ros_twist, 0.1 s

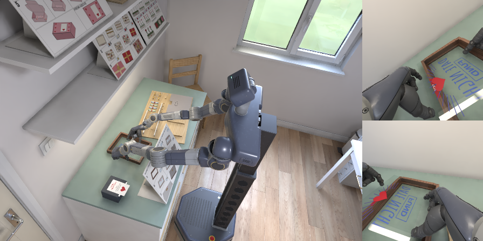R 680 -106 30, 1 57 -82, 100 -8 -4, 58, tips 13 -1 125, 14 99 126, 6 44 72, -10 41 64, -21 40 58. L 695 76 50, -6 -10 -99, -100 8 5, 57, tips 15 3 124, 15 -94 125, 6 -44 74, -10 -40 66, -22 -39 59. Base. Camera 161 946 1422, 12 -70 -70, -96 -26 9

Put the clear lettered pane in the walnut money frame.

right_twist: {linear: {x: 0.004, y: 0.008, z: -0.015}, angular: {x: -0.19, y: -0.19, z: -0.08}}
right_gripper: {position: 0.057}
right_thumb: {thumb_x: 0.000, thumb_y: 0.000, thumb_z: 0.000}
right_index: {index_x: 0.000, index_y: 0.000, index_z: 0.000}
right_middle: {middle_x: 0.000, middle_y: 0.000, middle_z: 0.000}
right_ring: {ring_x: 0.000, ring_y: 0.000, ring_z: 0.000}
right_little: {little_x: 0.000, little_y: 0.000, little_z: 0.000}
left_twist: {linear: {x: -0.003, y: 0.000, z: -0.024}, angular: {x: 0.05, y: -0.11, z: -0.06}}
left_gripper: {position: 0.056}
left_thumb: {thumb_x: 0.000, thumb_y: 0.000, thumb_z: 0.000}
left_index: {index_x: 0.000, index_y: 0.000, index_z: 0.000}
left_middle: {middle_x: 0.000, middle_y: 0.000, middle_z: 0.000}
left_ring: {ring_x: 0.000, ring_y: 0.000, ring_z: 0.000}
left_little: {little_x: 0.000, little_y: 0.000, little_z: 0.000}
cmd_vel: {linear: {x: 0.000, y: 0.000}, angular: {z: 0.00}}
